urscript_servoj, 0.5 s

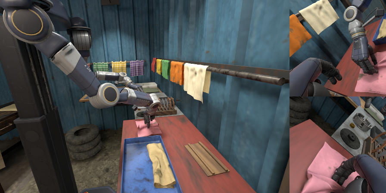R joints -22 39 -31 31 60 -51 -77, 443 140 836, 0 1 -100, -8 100 1, 22, tips 15 30 124, 24 66 125, 6 66 125, -10 40 65, -21 39 59. L joints -69 -40 80 85 100 -60 -84, 402 318 972, 27 -27 -93, -66 65 -38, 45, tips 15 -17 124, 24 -77 125, 6 -77 125, -10 -40 66, -21 -39 60. Torso joints 766. Base. Camera 360 -689 1290, 8 95 -29, 99 -10 -5
servoj([-0.3758, 0.6766, -0.5353, 0.5438, 1.0512, -0.8988, -1.3512]) # right
rq_move(198) # right
set_thumb([0.015, 0.030, 0.124]) # right
set_index([0.024, 0.066, 0.125]) # right
set_middle([0.006, 0.066, 0.125]) # right
set_ring([-0.010, 0.040, 0.065]) # right
set_little([-0.021, 0.039, 0.059]) # right
servoj([-1.2085, -0.7005, 1.3946, 1.4857, 1.7519, -1.0463, -1.4623]) # left
rq_move(136) # left
set_thumb([0.015, -0.017, 0.124]) # left
set_index([0.024, -0.077, 0.125]) # left
set_middle([0.006, -0.077, 0.125]) # left
set_ring([-0.010, -0.040, 0.066]) # left
set_little([-0.021, -0.039, 0.060]) # left
set_torso([0.766])
set_base([0.000, 0.000, 0.0000])

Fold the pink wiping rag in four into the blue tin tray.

servoj([-0.3790, 0.6760, -0.5348, 0.5327, 1.0529, -0.8950, -1.3586]) # right
rq_move(255) # right
set_thumb([0.016, 0.043, 0.121]) # right
set_index([0.023, 0.057, 0.124]) # right
set_middle([0.006, 0.058, 0.123]) # right
set_ring([-0.009, 0.040, 0.060]) # right
set_little([-0.021, 0.040, 0.054]) # right
servoj([-1.2095, -0.7009, 1.3951, 1.4859, 1.7519, -1.0462, -1.4614]) # left
set_thumb([0.015, -0.018, 0.124]) # left
set_index([0.023, -0.077, 0.125]) # left
set_little([-0.021, -0.039, 0.059]) # left
set_base([0.000, 0.000, 0.0003])
